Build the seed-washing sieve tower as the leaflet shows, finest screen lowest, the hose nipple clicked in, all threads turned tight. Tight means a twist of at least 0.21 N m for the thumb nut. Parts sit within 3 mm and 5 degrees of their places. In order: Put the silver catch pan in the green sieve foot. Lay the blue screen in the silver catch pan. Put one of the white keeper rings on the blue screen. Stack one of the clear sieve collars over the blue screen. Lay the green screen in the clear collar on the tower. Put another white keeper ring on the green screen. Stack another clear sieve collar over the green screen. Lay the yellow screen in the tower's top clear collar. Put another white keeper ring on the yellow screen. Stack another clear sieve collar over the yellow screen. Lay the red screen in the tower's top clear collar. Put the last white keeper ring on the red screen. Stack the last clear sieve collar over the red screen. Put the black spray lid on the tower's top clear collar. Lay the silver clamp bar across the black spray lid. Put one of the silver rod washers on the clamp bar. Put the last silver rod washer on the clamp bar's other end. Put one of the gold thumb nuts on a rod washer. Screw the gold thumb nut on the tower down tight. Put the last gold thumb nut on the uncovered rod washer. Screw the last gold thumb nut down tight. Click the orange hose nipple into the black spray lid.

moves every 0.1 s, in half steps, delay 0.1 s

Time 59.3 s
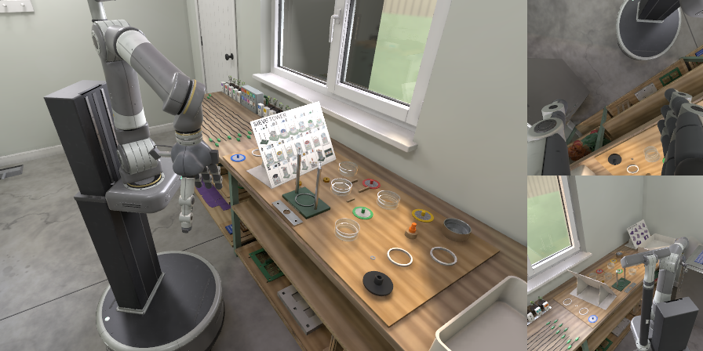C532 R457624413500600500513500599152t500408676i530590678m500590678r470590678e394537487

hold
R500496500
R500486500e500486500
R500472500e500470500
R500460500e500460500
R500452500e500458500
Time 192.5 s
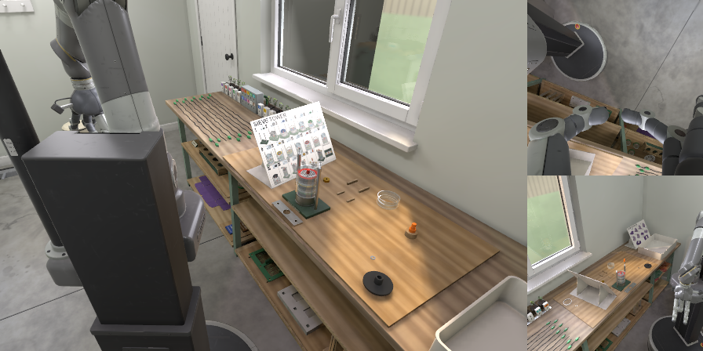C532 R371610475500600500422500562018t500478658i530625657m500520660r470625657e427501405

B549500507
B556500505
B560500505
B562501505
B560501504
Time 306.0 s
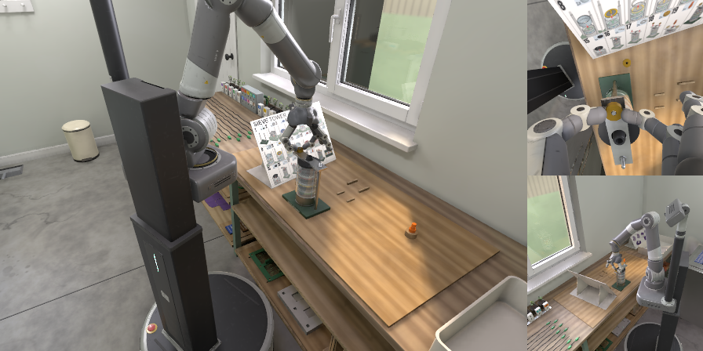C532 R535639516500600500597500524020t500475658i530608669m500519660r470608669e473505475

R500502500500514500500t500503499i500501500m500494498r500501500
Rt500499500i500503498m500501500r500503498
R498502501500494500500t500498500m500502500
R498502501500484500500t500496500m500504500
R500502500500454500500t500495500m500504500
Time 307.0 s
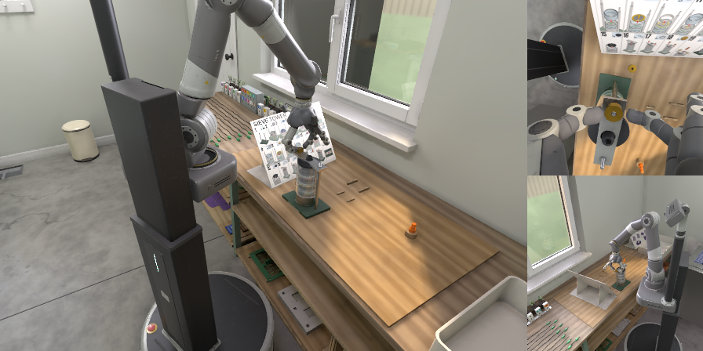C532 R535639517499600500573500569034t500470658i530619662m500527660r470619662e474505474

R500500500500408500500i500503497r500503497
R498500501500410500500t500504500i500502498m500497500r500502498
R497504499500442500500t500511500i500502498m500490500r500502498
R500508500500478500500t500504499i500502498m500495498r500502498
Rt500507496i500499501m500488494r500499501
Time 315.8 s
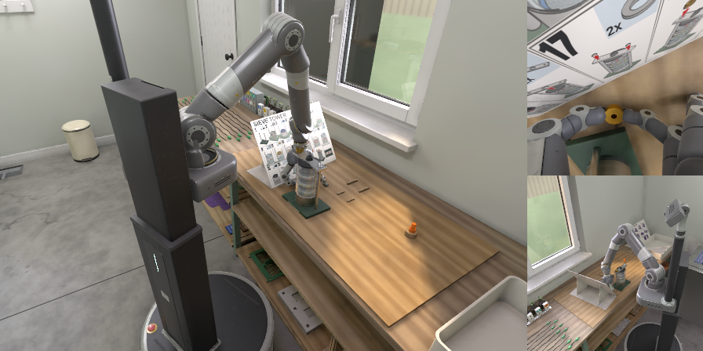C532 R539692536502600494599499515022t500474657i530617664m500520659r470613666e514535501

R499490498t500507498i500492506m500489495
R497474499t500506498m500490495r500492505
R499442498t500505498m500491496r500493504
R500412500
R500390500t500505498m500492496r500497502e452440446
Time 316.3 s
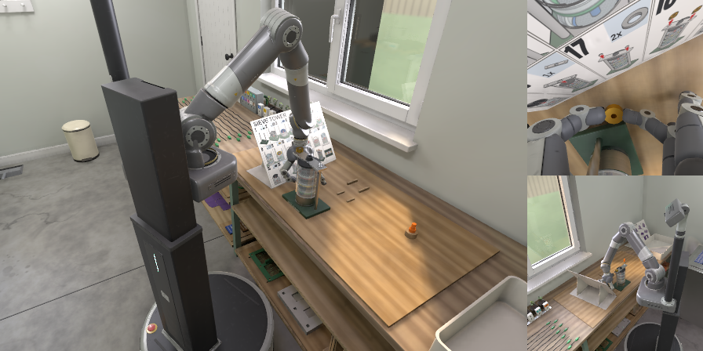C532 R538685536501600493599500516022t500474657i530609670m500520660r470603673e511531498

R502378499t500504498r500497501e441440443
R502372496m500493497e431440450
R503372493498498501500r500499500e425446456
R506376479498490501500r500497501
R511384462499478503500
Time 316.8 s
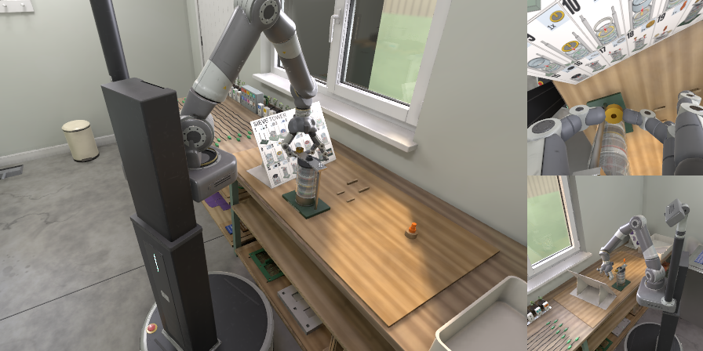C532 R539653535502600493599499516023t500474657i530608670m500520660r470598675e494514484

R516404444499462503500t500505498m500492496r500496501
R519426432498450501500
R520448426498442501500
R520464426498436501500
R519476427500434500500
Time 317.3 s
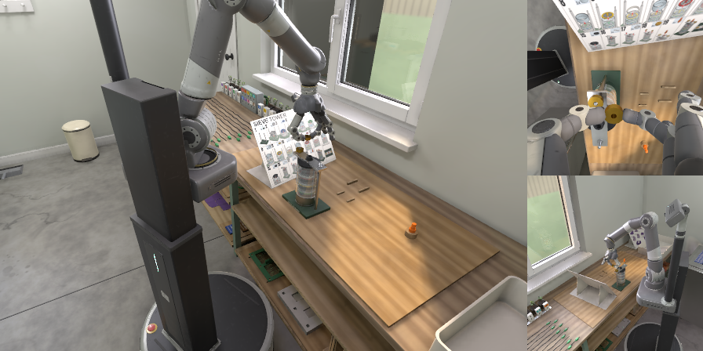C532 R543629520504600494585500552023t500474657i530608670m500520660r470594676e473505475

R519488427500432500500
R519498425498432501500
R522514421498438501500
R522532421498446501500
R517538438497462499500
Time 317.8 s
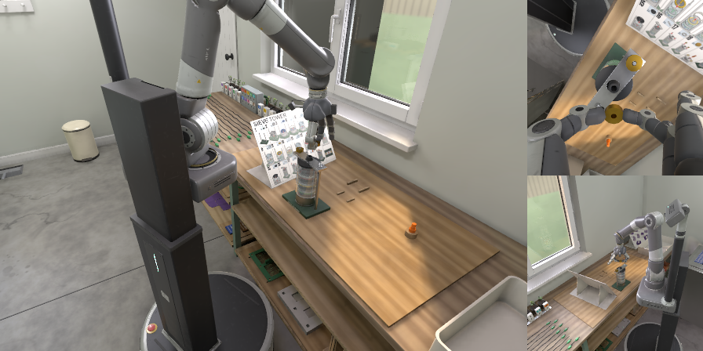C532 R548627499506600498539500592023t500474657i530608670m500520660r470594676e467504471

R508534466499480498500
R502522489
R501508497
hold
hold
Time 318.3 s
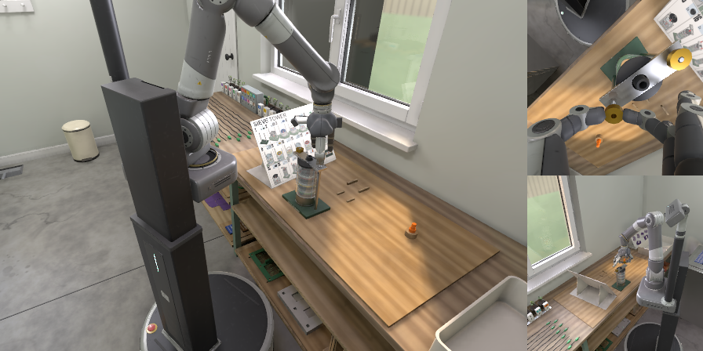C532 R550635490507600498521500598023t500474657i530608670m500520660r470594676e471505468

R498500501500498500500
hold
hold
R500504500
R501508497
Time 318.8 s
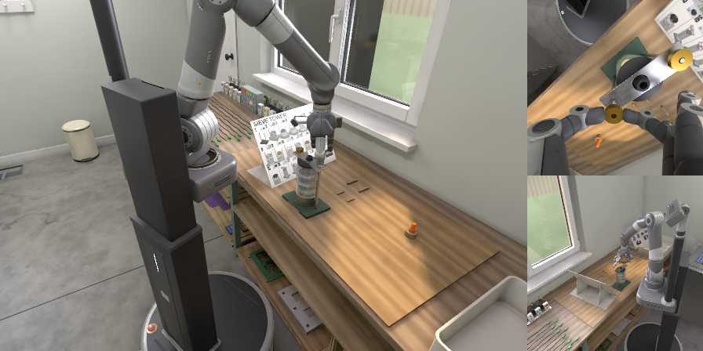C532 R550635490507600498520500598023t500474657i530608670m500520660r470594676e471505468

R501512497
R500514500
R498514501e512504489
R500512500
R500510500
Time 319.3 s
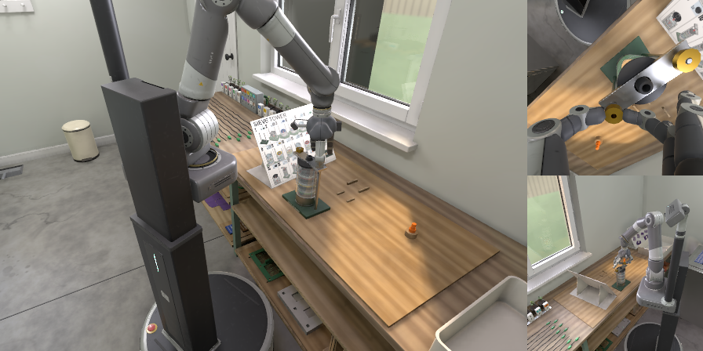C532 R550638490507600498520500598023t500474657i530608670m500520660r470594676e474505467

R500506500
R500502500
Rm500491496
Rm500490495
Rt500506498
R500502500500504500500
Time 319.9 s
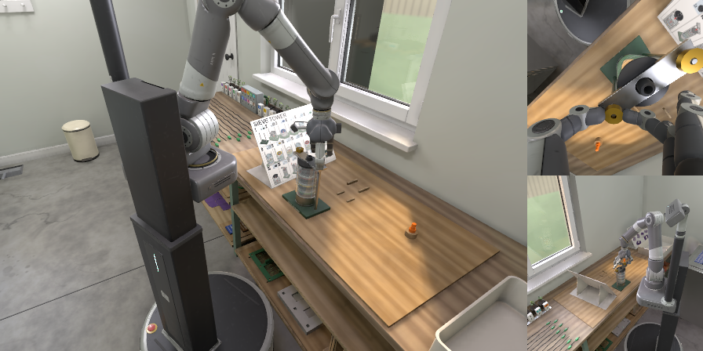C532 R550639490507600498520500598023t500474657i530608670m500520659r470594676e475506466

R500502500500526500500
R500500500500552500500
R500500500500576500500m500490495
R502502499500590500500
R502502499500596500500
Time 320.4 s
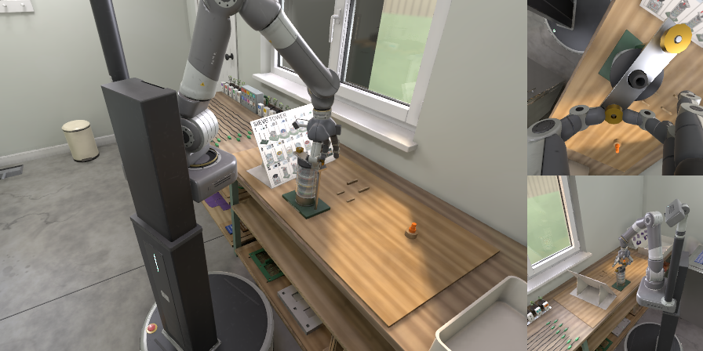C532 R550640490506600496553500585022t500474657i530608670m500520659r470594676e476506468

R502500499500600500500
R502500499500600500500
R502502499500602500500
R499502498500584500500
R500500500500554500500
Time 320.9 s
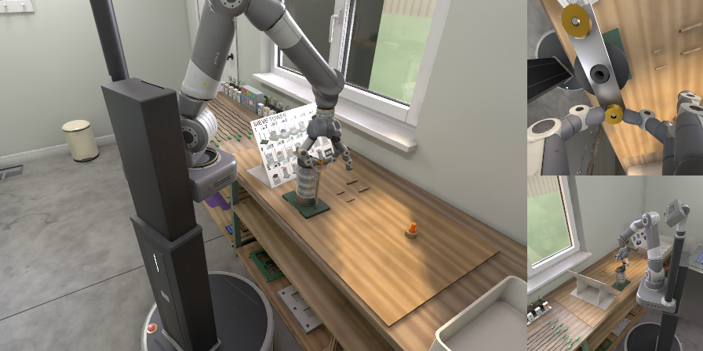C532 R551640489500600493600500506022t500474657i530608670m500520659r470594676e479507471

R500500500500526500500t500503499m500495498
R500502500t500499500m500499500
R500500500502496499500t500498500m500501500
R500500500503488498500t500497500m500502500
R500498500504468499500t500496500m500504500e496498486
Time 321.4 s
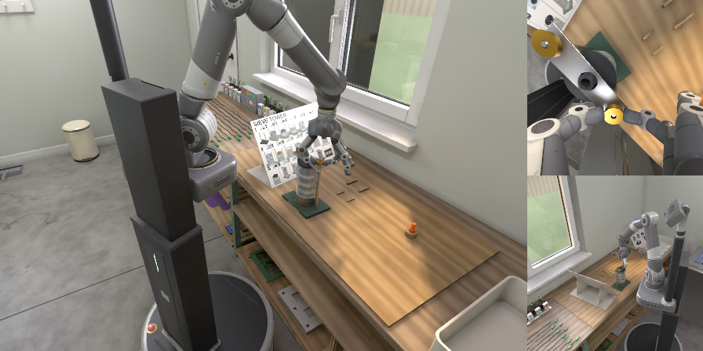C532 R551640489498600494598500481025t500473657i530608670m500521659r470594676e479507472

R498498501506436501500i500501499m500504500r500502499
R500498500507414500500t500499500i500502499m500504500r500504498
R501496502506406501500i500508495r500513494
R498496501504406502500i500510492r500519489
R498500501502404503500i500507495r500517490
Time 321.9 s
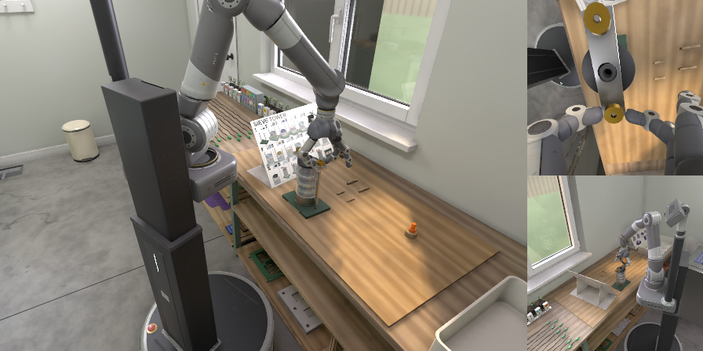C532 R551639489501600499591500541033t500470657i530609669m500526659r470599674e478506468

R498500501501402502500i500505496m500501501r500515490
R500500500500402500500t500501501i500512490r500510493e502502482
R500500500500418500500t500508501m500496501r500510492
R500500500500456500500t500511500m500495500r500506495
R500500500500486500500t500505500m500495500
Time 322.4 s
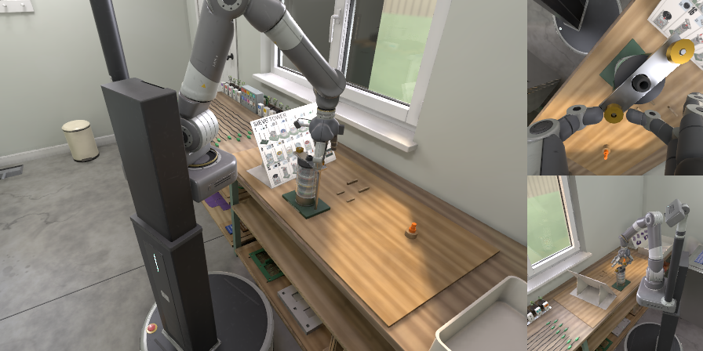C532 R550639490500600500526500597032t500471658i530619662m500526660r470621660e478507464

Rt500498500m500495500
Rt500499499m500497499
R499500503t500506496i500500499m500488494r500495504
Rt500513493i500496503m500481489r500493506
R500500500500518500500t500515492i500493506m500478487r500493506
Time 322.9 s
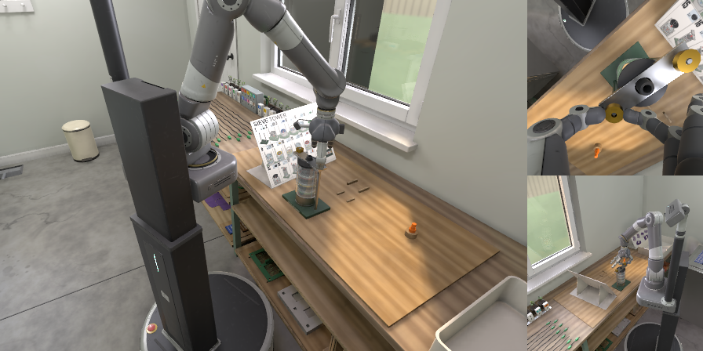C532 R550639490500600500520500598024t500474658i530621660m500521660r470624657e478507464

R500500500500556500500i500494505r500492506
R501498502500590500500t500515493i500495503m500477488r500492506
R502498499500602500500i500495503r500492506
R502498499500602500500i500497502r500492505
R502498499500602500500t500515493r500492505
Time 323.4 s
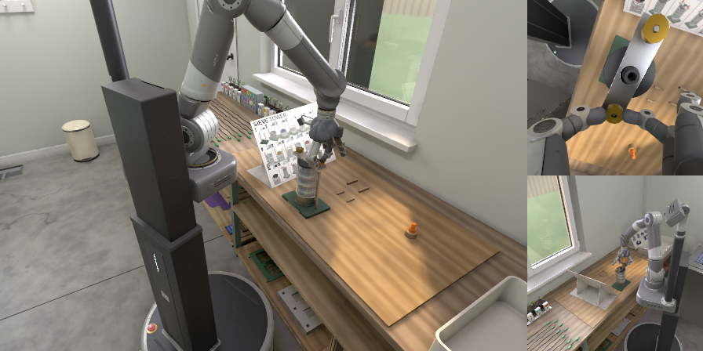C532 R550639489499600500571501571021t500475657i530607671m500520659r470612667e478507467

R502498499500604500500i500503498r500492505
R502498499499602498500r500492505
R502500499499602498500e496498505
R501500497500602500500
R501498497500600500500
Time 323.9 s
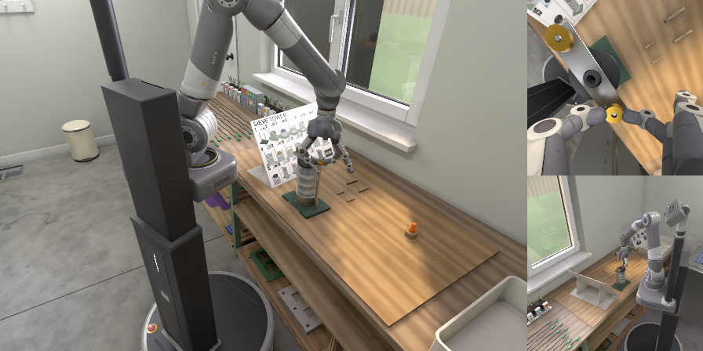C532 R550639489500600500598500481021t500475657i530605672m500520660r470601674e477506470

R499498498500598500500
R499498498500598500500
R499500498500598500500
R499500498500598500500
R499498498500598500500
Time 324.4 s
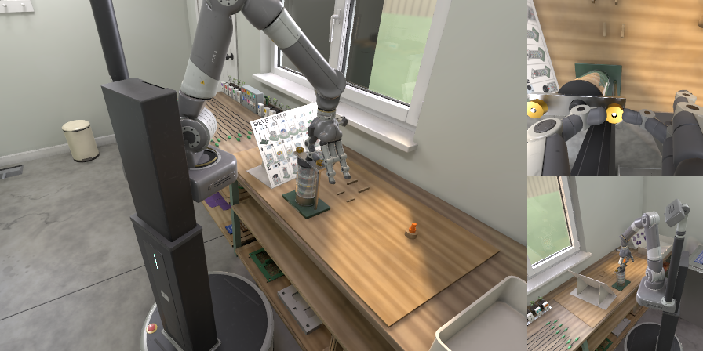C532 R550639489500600500542500409021t500476658i530605672m500520660r470599675e477506473

R497498499500598500500
R497498499500598500500
R497500499500598500500e497498502
R497500499498598501500
R497498499498594501500
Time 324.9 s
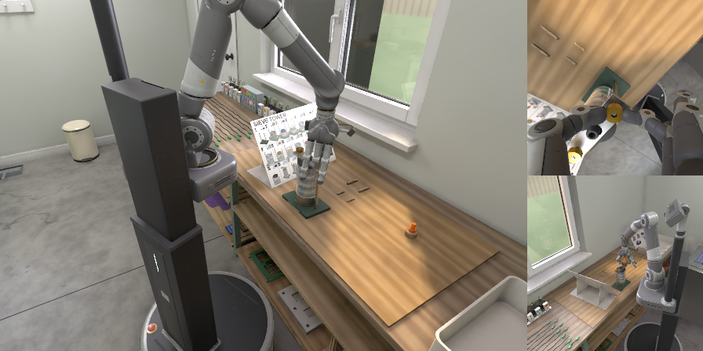C532 R550639489500600501451501413021t500476658i530605672m500520660r470599675e476506475

R498498501500566500500
R497498499500536500500t500512494i500502498m500482490
Rt500504498i500501499m500493497
Rt500499500i500501500m500501500
R499498498500492500500t500498500m500502500
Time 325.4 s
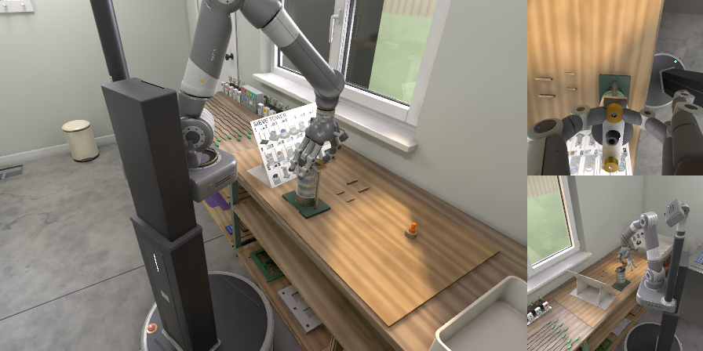C532 R550639489500600500414500449021t500475658i530602674m500520660r470599675e476506476

R500500500500482500500t500497500m500503500
R500500500500450500500t500496499m500504499
R500500500500418500500t500496500i500510493m500506500r500512493
R501500497500402500500t500496500i500513491m500504500r500515491
R502500499500400500500t500499500i500513491r500515491
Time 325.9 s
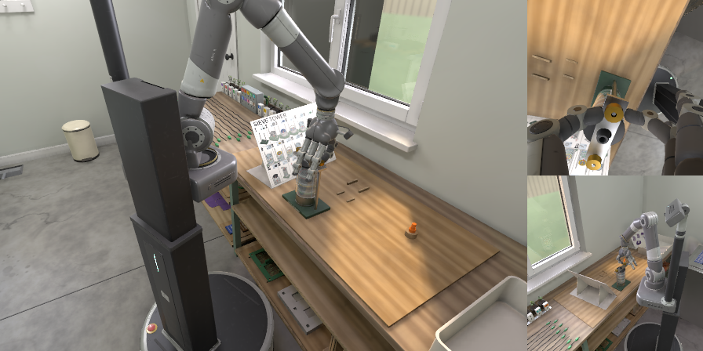C532 R550639489500600500438500421031t500470658i530606671m500525660r470601674e476506475

R503500501502400499500t500501500i500511491r500510492
R501500502502402499500i500507494r500506495e502500484
R500500500500402500500r500505495
R502500499500402500500i500505496
R503500501500402500500i500505496r500507495
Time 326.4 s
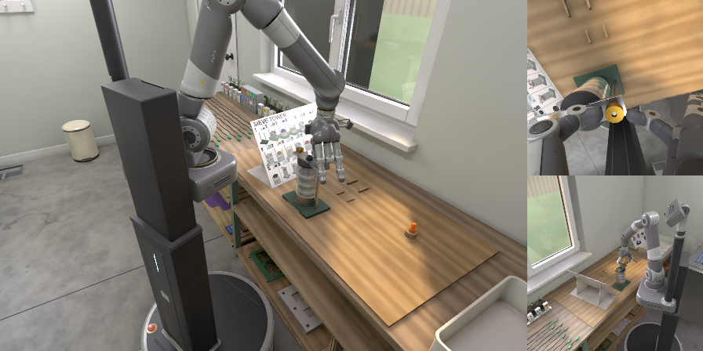C532 R550639489500600500528500404033t500470658i530619662m500527660r470614666e476506473

R501498502500402500500i500505496r500505496
R500498500500402500500r500505496
R501500502500402500500r500507494
R501500502500400500500
R501500502500398500500e503502483
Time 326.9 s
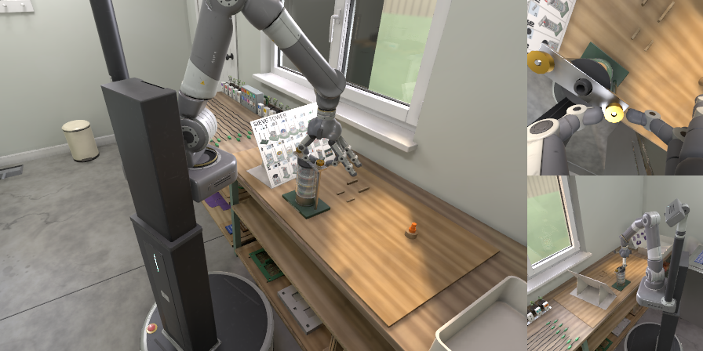C532 R550639489500600500594500466033t500470658i530624657m500527660r470621661e477506471

R498500501500396500500
R500500500500396500500
R499500503500398500500
R498500501500398500500
R498500501500398500500
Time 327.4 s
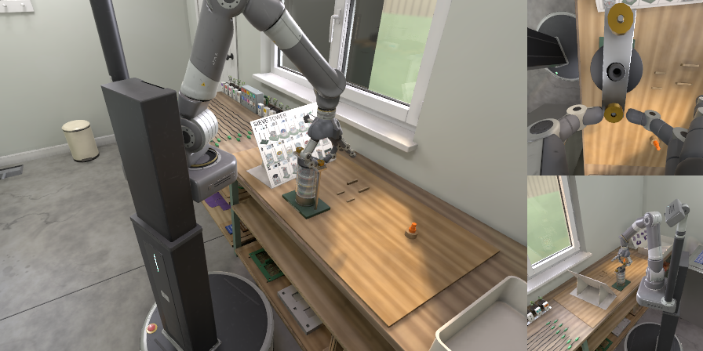C532 R551639490500600500580500560033t500470658i530625657m500527660r470625657e478507467

R498500501498400501500t500502500m500498500
R498500501498428501500t500510500m500495500e504502485
R500500500500468500500t500510500
Rt500499500m500495500
Rm500499500
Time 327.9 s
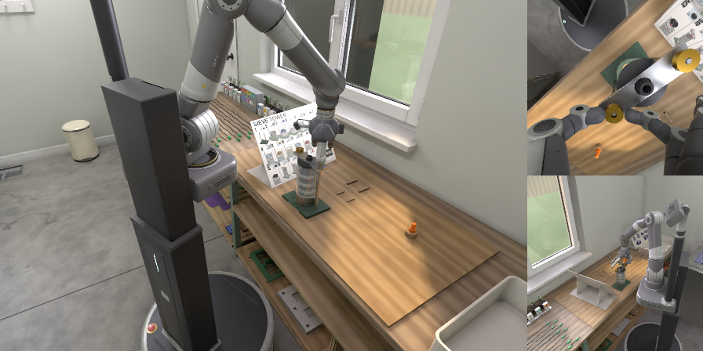C532 R550639489500600499520501598025t500475658i530625657m500523660r470625657e478507464

Rt500501498i500498502m500493497r500499501
Rt500510495i500494505m500485492r500495504
R500500500500502500500t500516492i500493506m500478487r500492507
R500498500500532500500i500493506m500479488r500492507
R500498500500574500500t500515493i500492506m500477488r500492506
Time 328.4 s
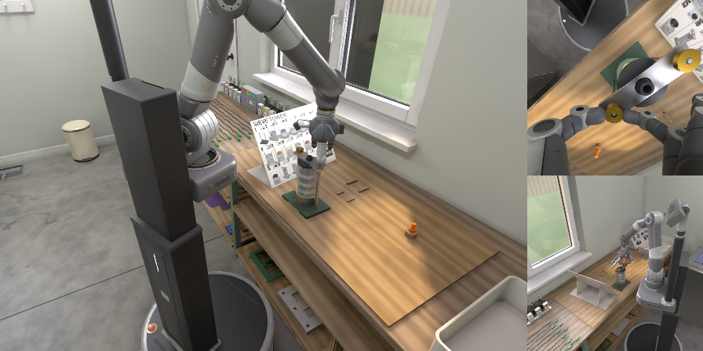C532 R550639490500600500520500598022t500475657i530620661m500520659r470621661e478507464

R502498499500596500500i500492506r500492506
R502498499500602500500i500492506r500492505
R502498499500602500500i500492505m500477487r500492505
R502500499500602500500t500515493i500492505r500493505
R501500497500604500500i500495503r500492505
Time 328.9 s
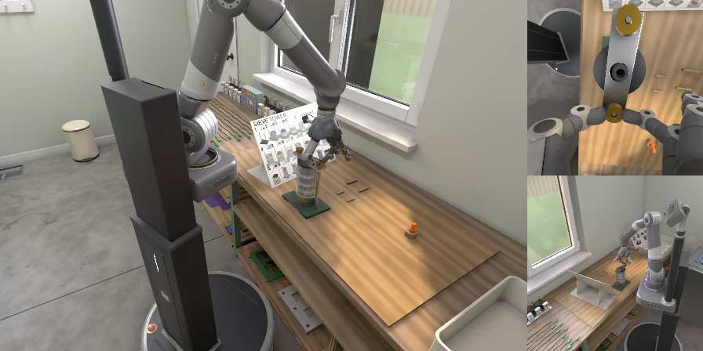C532 R550639490500600500587501550021t500475657i530610669m500520660r470608669e478507468

R501500497500604500500i500494503r500495503
R501500497500602500500r500500499
R501498497500600500500r500500499e495498503
R499500498500600500500i500495502r500498501
R499500498500600500500i500495502r500494503
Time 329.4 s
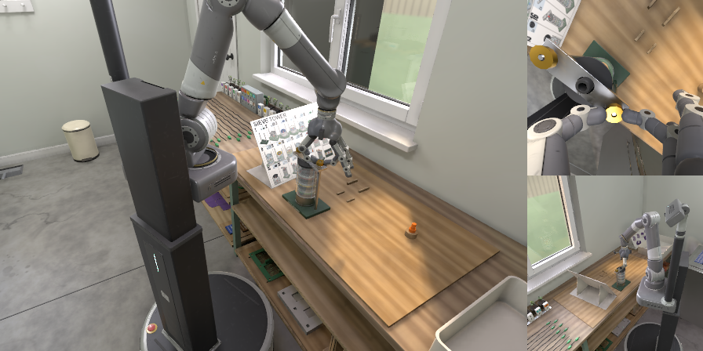C532 R550639489499600500590501456021t500476657i530601674m500520660r470603673e477506471

R499498498499598498500
R499498498500598500500i500497501
R499500498500598500500i500498501r500497501
R499500498500598500500
R497500499500598500500
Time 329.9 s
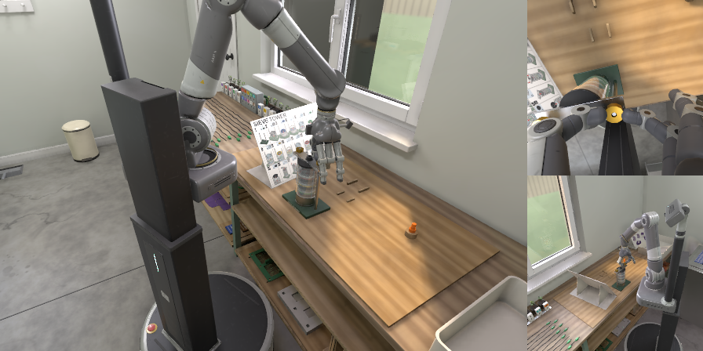C532 R550639489500600500516501401021t500476658i530595676m500520660r470597675e476506473

R497500499500598500500
R497500499500598500500e497498502
R497498499500598500500
R497498499498584501500
R498500501498552501500
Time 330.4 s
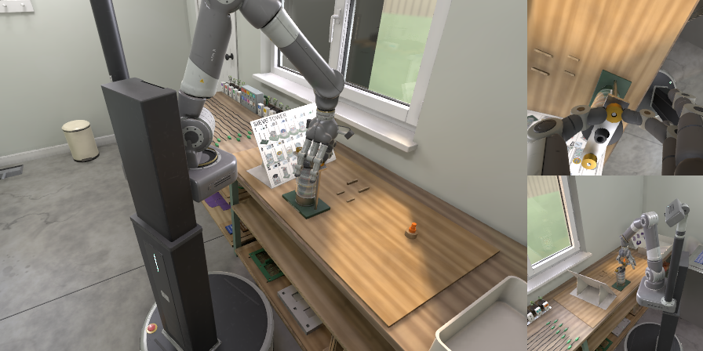C532 R550639489501600501430501429021t500476658i530595676m500520660r470595676e475506475

R497500499500526500500t500508496m500486493
Rt500501500m500498500
R497500499500496500500t500499500m500501500
R500500500500488500500t500498500m500503500
R500500500500470500500t500497499m500503499
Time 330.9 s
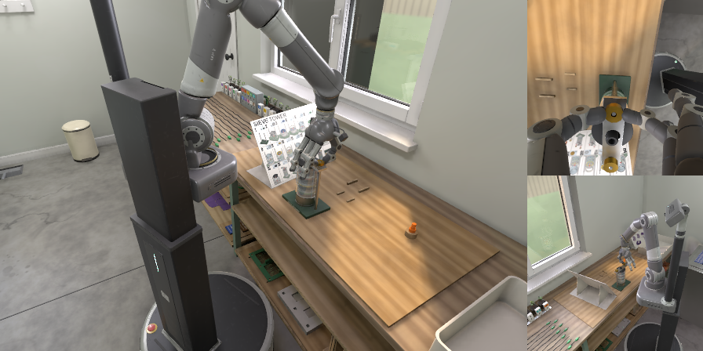C532 R550639489500600500414500448023t500474658i530595676m500521660r470595676e475506476

R500500500500436500500t500495500i500507497m500506500r500507497
R499500498500410500500t500496500i500517491m500505500r500516491
R502500499500402500500t500497500i500520488r500519489
R502500499500402500500t500501500i500519487r500516490
R502500499500402500500t500501500i500514489r500515489
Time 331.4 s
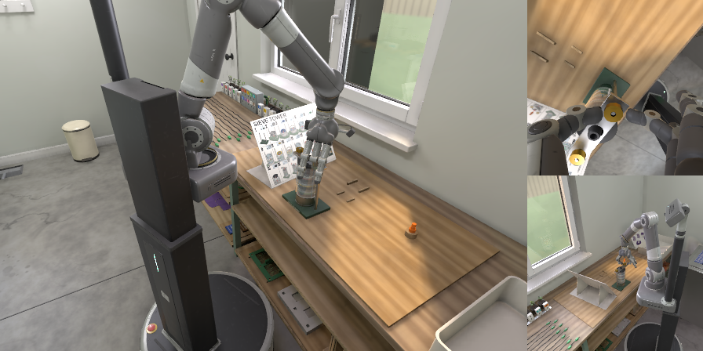C532 R550639489500600500461500408034t500469658i530608669m500527660r470608669e476506475

R503500501500402500500i500510492r500510492e504502485
R503498501500402500500i500506495r500507494
R502498499500402500500
R501500502500402500500i500502499r500502498
R501500502500402500500
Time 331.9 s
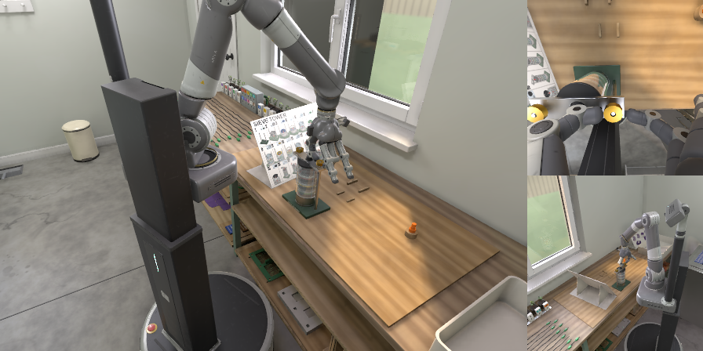C532 R550639489500600500552500415034t500470658i530623658m500527660r470623658e476506472

R501500502500402500500
R500500500501400502500
R499500503501398502500
R501500502500398500500e503502483
R500500500500398500500
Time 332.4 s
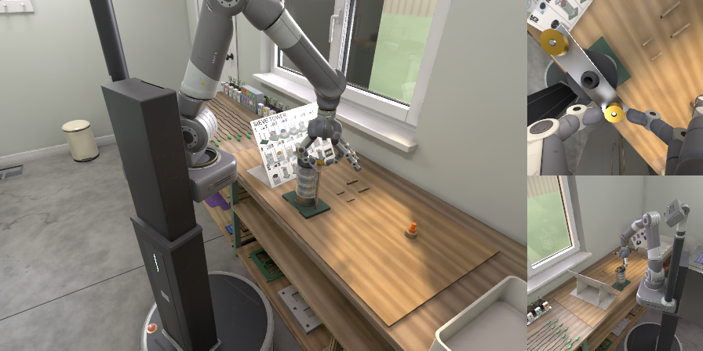C532 R550639489500600500600501493034t500470658i530625657m500527660r470624657e477506470

R498500501500398500500
R499500503500398500500
R498500501500398500500
R498498501500398500500
R498500501500408500500t500505500m500495500
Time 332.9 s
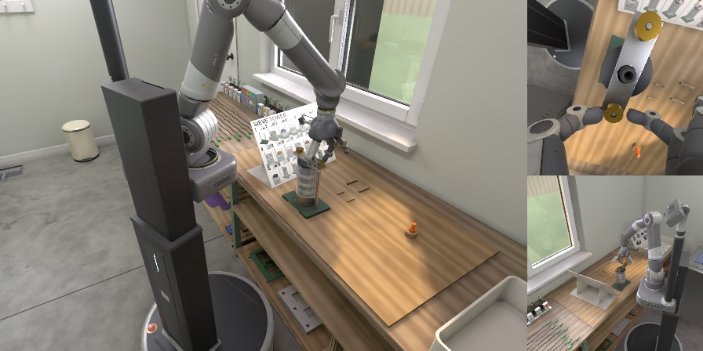C532 R550639490500600500561500579034t500470658i530625657m500527660r470624657e478507467

R500500500500444500500t500504500m500496500
R500500500500480500500t500504498i500498501m500493497r500497502
Rt500508496i500495504m500486493r500493506
Rt500513493i500493506m500479488r500493506
Rt500513494i500492506r500492506
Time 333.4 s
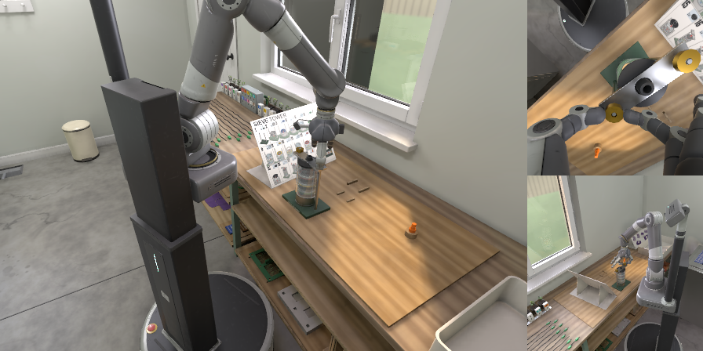C532 R550639490500600500520500598023t500474657i530622659m500521658r470622659e478507465

Rt500515493i500492506m500480490r500492506
R500500500500510500500i500492506r500492506e503500493
R502500499500548500500t500515493i500492505m500479489r500492505
R502500499500586500500i500492505m500479489r500492505
R502500499500600500500i500492505r500492505
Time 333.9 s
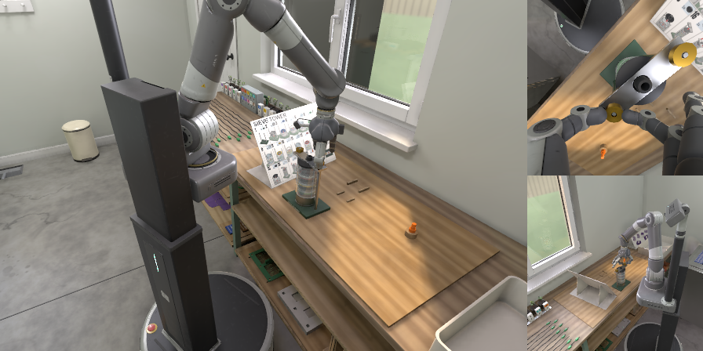C532 R550639490500600500528500596021t500475657i530612667m500520658r470612667e478507465

R502500499500604500500i500492505r500492505
R502502499500604500500i500492505r500492504
R502502499500602500500
R501502497500602500500i500496502r500495502
R501500497500602500500r500496502
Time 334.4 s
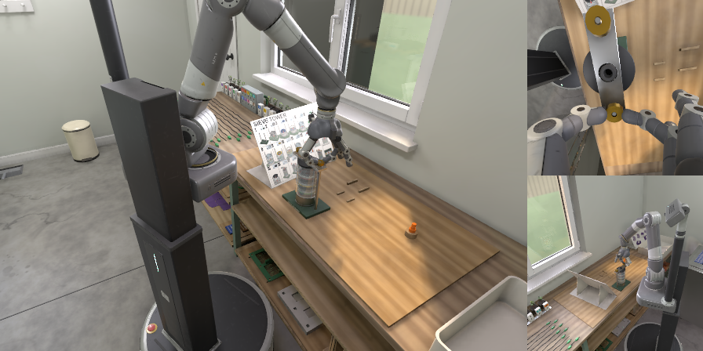C532 R550639489500600500597500523021t500476657i530600675m500520659r470598675e478506469

R501500497500602500500
R501502497500602500500i500498500e499500503
R499500498500602500500
R499500498500600500500i500498501
R499500498500600500500
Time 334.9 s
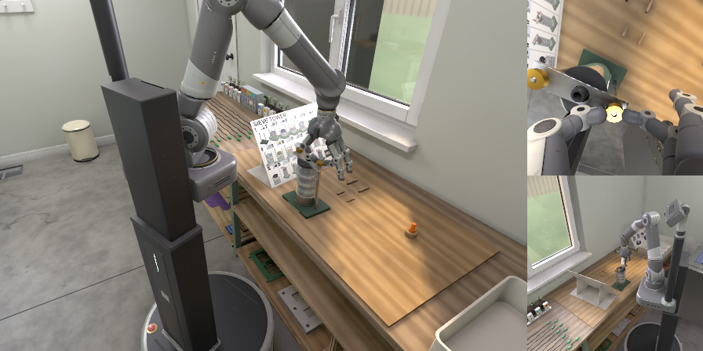C532 R550639489500600500574500432021t500476657i530596676m500520659r470594677e477506471

R498500497500598500500
R496500498500598500500
R497500499500598500500
R497500499500598500500
R497500499500598500500
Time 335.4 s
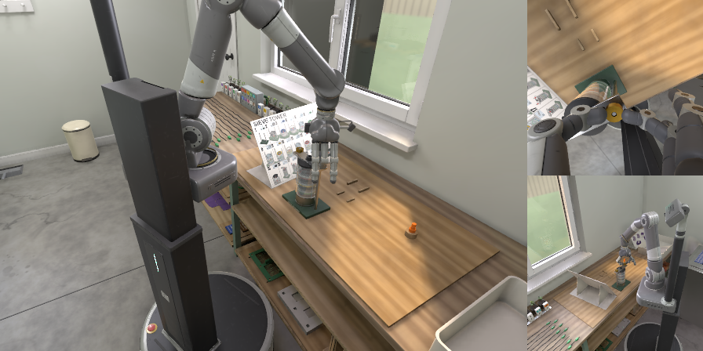C532 R550639489500600500489501401021t500476657i530595676m500520659r470594677e476506474

R497500499500598500500
R497500499500594500500e501500502
R498500501501570502500
R498500501501540502500t500512494m500483491
R498500501500516500500t500505498m500493497
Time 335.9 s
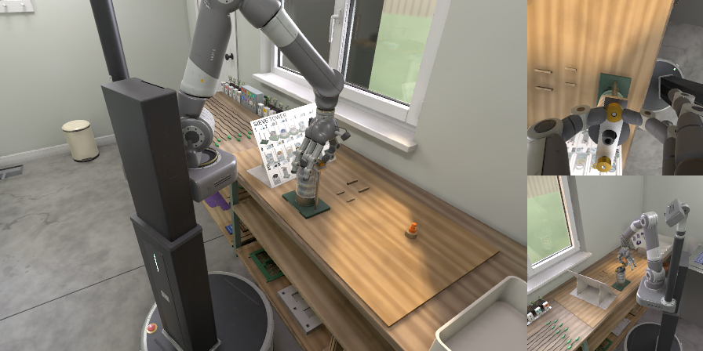C532 R550639489500600500418500443021t500476657i530595676m500520659r470594677e475506476

R497500499500502500500t500499500m500501500
R497500499500492500500t500498500m500502500
R500502500500484500500t500497500m500503500
R500502500500454500500t500496500m500504500
R500500500500420500500t500496500i500513493m500505501r500514493
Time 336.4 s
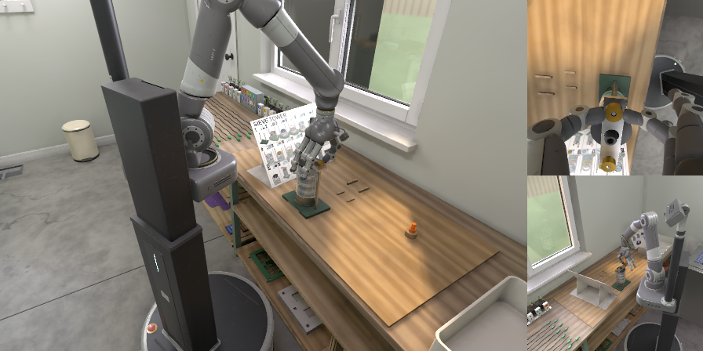C532 R550639489500600500417500444025t500473658i530595676m500522659r470594677e475506476

R502500499500404500500i500517491r500519489
R502500499500404500500i500519489r500523486
R502500499500404500500t500500501i500515490r500516489
R502498499500402500500t500501500i500513490m500501500r500512491
R502498499500404500500t500501500i500509492r500506494
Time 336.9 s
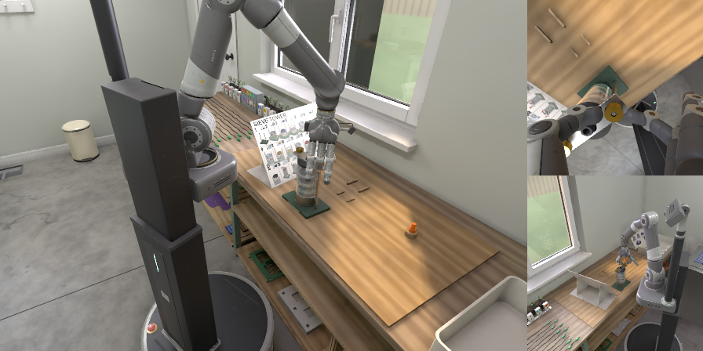C532 R550639489500600500478500403033t500470658i530613667m500526660r470615665e476506474

R501500502500404500500i500505496r500505496e503502486
R501500502500402500500i500505496
R502500499500400500500r500505496
R501500502500398500500
R501500502501398502500r500502498
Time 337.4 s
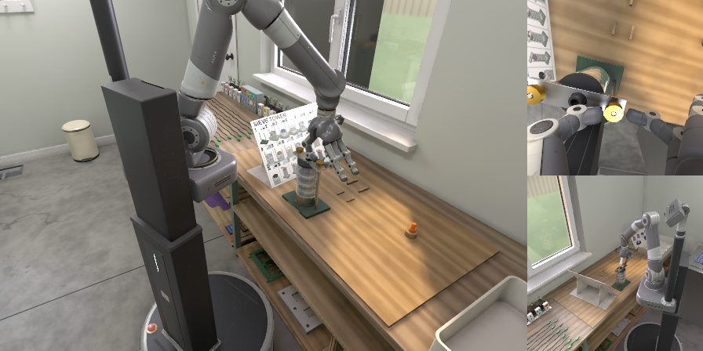C532 R550639489500600500573500431033t500471658i530623659m500527660r470623659e477506471

R501500502501398502500
R501500502500400500500
R499500503500400500500e502500484
R498500501500398500500
R499500498500422500500t500508500m500492500
